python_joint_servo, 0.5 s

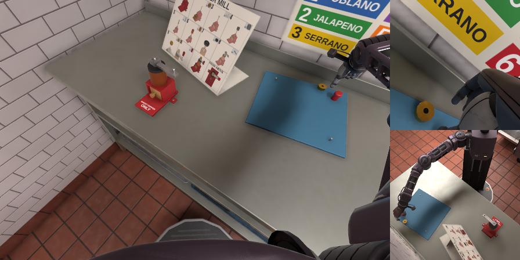R joints 86 51 -106 39 80 -45 41, 607 -531 61, 0 0 -100, 74 -67 0, 22, tips 13 15 104, 13 63 105, 5 37 62, -8 34 55, -18 33 50. Torso joints 666. Base. Head -2 57. Camera 121 -6 514, 54 -2 -84, -4 -100 0
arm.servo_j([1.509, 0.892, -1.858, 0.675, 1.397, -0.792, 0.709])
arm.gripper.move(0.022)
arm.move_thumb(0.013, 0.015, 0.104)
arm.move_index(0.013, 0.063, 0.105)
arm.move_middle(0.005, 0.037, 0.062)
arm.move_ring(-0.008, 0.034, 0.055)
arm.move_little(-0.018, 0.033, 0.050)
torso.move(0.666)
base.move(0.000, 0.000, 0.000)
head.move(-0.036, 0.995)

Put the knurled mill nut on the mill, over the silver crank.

arm.servo_j([1.400, 0.754, -1.820, 0.477, 1.429, -0.743, 0.687])
arm.gripper.move(0.023)
arm.move_thumb(0.013, 0.014, 0.104)
arm.move_index(0.013, 0.064, 0.105)
arm.move_middle(0.005, 0.037, 0.063)
arm.move_ring(-0.009, 0.034, 0.055)
